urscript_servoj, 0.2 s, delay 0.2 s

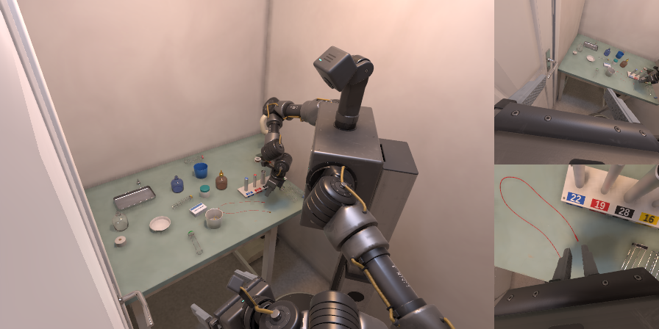R joints 69 45 -125 135 -64 -61 7, 305 -310 77, 29 -6 -96, -21 -98 0, 20. L joints 109 132 -83 133 -56 32 -101, 279 491 437, 74 -48 -48, -53 -85 3, 110. Torso joints 866. Base. Camera 139 854 1037, 19 -80 -56, -97 -25 3
servoj([1.2042, 0.7816, -2.1749, 2.3546, -1.1213, -1.0719, 0.1274]) # right
rq_move(209) # right
servoj([1.9078, 2.3110, -1.4466, 2.3283, -0.9694, 0.5572, -1.7654]) # left
rq_move(0) # left
set_torso([0.866])
set_base([0.000, 0.000, 0.0000])

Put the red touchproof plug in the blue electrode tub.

servoj([1.1488, 0.8357, -2.1142, 2.2864, -1.0031, -1.0530, -0.0726]) # right
servoj([1.9078, 2.3108, -1.4461, 2.3298, -0.9693, 0.5564, -1.7640]) # left
